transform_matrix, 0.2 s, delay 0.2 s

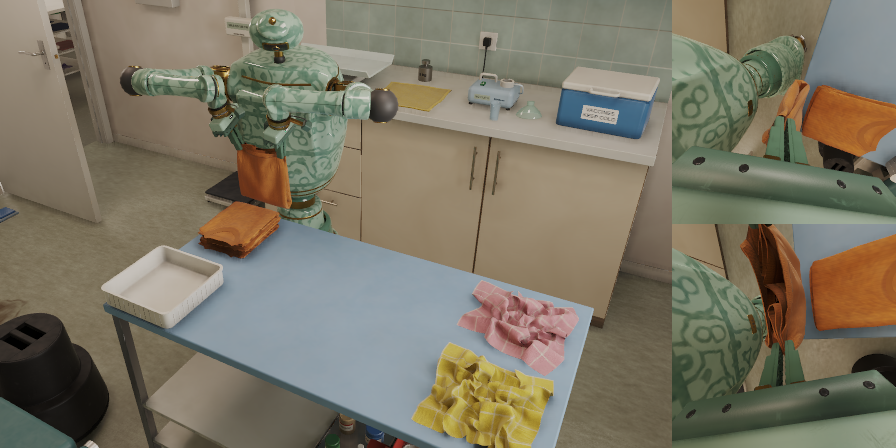R 312 -37 248, -27 20 -94, 96 1 -28, 6. L 319 116 248, -29 -17 -94, 95 -10 -28, 3. Base. Camera 1757 927 1001, -78 -34 -52, -39 92 -2
right matrix: 0.048 0.961 -0.273 0.312 0.979 0.008 0.203 -0.037 0.197 -0.277 -0.940 0.248; gripper: 0.006
left matrix: 0.045 0.955 -0.294 0.319 0.981 -0.098 -0.168 0.116 -0.189 -0.281 -0.941 0.248; gripper: 0.003
base: 0.000 0.000 0.000

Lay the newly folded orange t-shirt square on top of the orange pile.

right matrix: 0.047 0.960 -0.275 0.311 0.979 0.010 0.203 -0.037 0.198 -0.278 -0.940 0.240; gripper: 0.004
left matrix: 0.044 0.954 -0.296 0.318 0.981 -0.097 -0.168 0.116 -0.189 -0.283 -0.940 0.240; gripper: 0.000
